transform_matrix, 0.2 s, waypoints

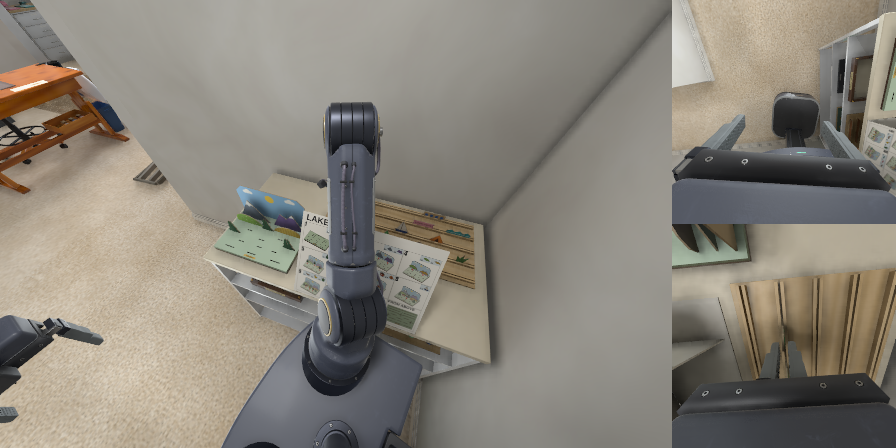R 292 -563 908, 0 0 -100, 21 -98 0, 11. L 420 150 1153, 0 0 -100, 0 -100 0, 110. Base. Head -58 52. Camera 12 -65 1589, 33 -52 -79, -85 -53 0
right matrix: 0.977 0.213 -0.001 0.292 0.213 -0.977 -0.003 -0.563 -0.002 0.003 -1.000 0.908; gripper: 0.011
left matrix: 1.000 0.000 -0.002 0.420 0.000 -1.000 0.002 0.150 -0.002 -0.002 -1.000 1.153; gripper: 0.110
base: 0.000 0.000 0.000
head: -1.010 0.901

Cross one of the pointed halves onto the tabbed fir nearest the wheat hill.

right gripper: 0.000
left matrix: 1.000 0.000 -0.001 0.420 0.000 -1.000 0.001 0.150 -0.001 -0.001 -1.000 1.153
